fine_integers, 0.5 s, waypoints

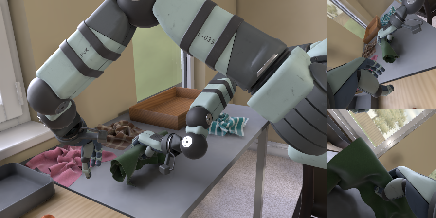R 558 42 798, 65 -1 -76, 76 1 65, 3, tips 13 33 103, 18 49 105, 3 49 104, -11 47 102. L 528 236 861, 0 1 -100, -45 89 1, 39, tips 13 -14 104, 18 -65 105, 3 -66 105, -11 -66 102. Base. Camera 13 657 1223, 55 -77 -33, -82 -57 -4
55771,4158,79819,18059,18101,6475,311,1301,3335,10257,1762,4888,10463,332,4923,10413,-1077,4693,10233,52785,23624,86146,7301,-30535,-151,3945,1286,-1367,10407,1778,-6550,10494,330,-6594,10513,-1073,-6596,10205,0,0,0

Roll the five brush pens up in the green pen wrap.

53622,4199,78542,17669,18371,6821,0,1394,3917,10069,1781,4522,10329,331,4906,10405,-1057,4537,10174,52772,23652,86146,7300,-30536,-154,3972,1298,-1346,10408,1772,-6484,10495,333,-6559,10510,-1068,-6533,10210,3,2,2
